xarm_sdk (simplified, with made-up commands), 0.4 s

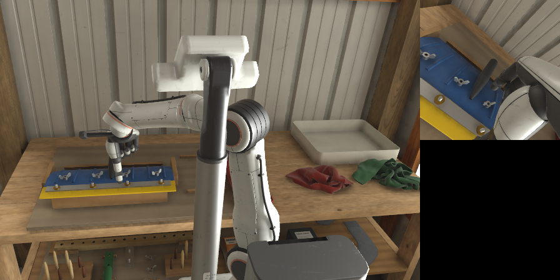R 546 364 155, 3 -2 -100, 99 10 3, 78, tips 22 0 177, 22 136 179, 8 62 105, -14 57 94, -30 56 84. Base. Camera -583 269 861, 87 -18 -47, -17 -98 6
arm.set_servo_cartesian([545.7, 364.4, 154.6, 178.4, 1.2, 95.9])
arm.set_gripper_position(487)
arm.move_thumb(21.7, -0.4, 176.7)
arm.move_index(21.5, 135.8, 179.4)
arm.move_middle(8.4, 62.1, 105.2)
arm.move_ring(-14.0, 56.8, 93.8)
arm.move_little(-30.1, 55.6, 84.5)
base.move(0.0, 0.0, 0.0)

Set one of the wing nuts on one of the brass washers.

arm.set_servo_cartesian([578.8, 289.6, 130.6, 178.9, -0.8, 108.1])
arm.set_gripper_position(336)
arm.move_thumb(21.7, 17.8, 176.7)
arm.move_index(21.6, 120.8, 178.3)
arm.move_middle(8.4, 62.1, 105.1)
arm.move_ring(-14.1, 56.9, 94.0)
arm.move_little(-29.6, 55.6, 84.4)
base.move(0.0, 0.1, 0.0)
